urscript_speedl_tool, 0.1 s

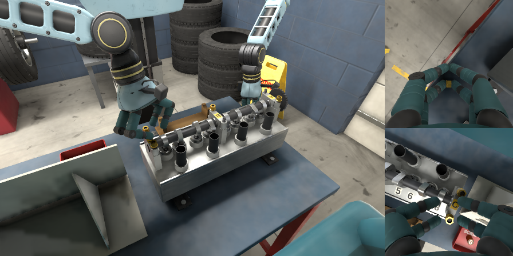R -89 333 352, 23 96 -18, -61 0 -79, 26, tips 19 -21 109, 19 21 109, -19 21 109, -19 -21 109. L 224 490 646, 16 98 -7, -40 0 -92, 0, tips 19 7 130, 19 -7 130, -19 -10 130, -19 10 130. Base. Camera 509, 0 66 75, 100 0 0

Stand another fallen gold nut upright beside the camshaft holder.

speedl(in_tool([0.000, 0.000, 0.000, 0.00, 0.00, 0.00]), a=5) # right
rq_move(195) # right
set_thumb([0.000, 0.000, 0.000]) # right
set_index([0.000, 0.000, 0.000]) # right
set_middle([0.000, 0.000, 0.000]) # right
set_ring([0.000, 0.000, 0.000]) # right
speedl(in_tool([0.002, 0.003, -0.022, 0.00, 0.00, 0.00]), a=5) # left
rq_move(255) # left
set_thumb([0.000, 0.010, 0.002]) # left
set_index([0.000, -0.011, 0.003]) # left
set_middle([0.000, -0.013, 0.004]) # left
set_ring([0.000, 0.013, 0.004]) # left
set_base([0.000, 0.000, 0.00])
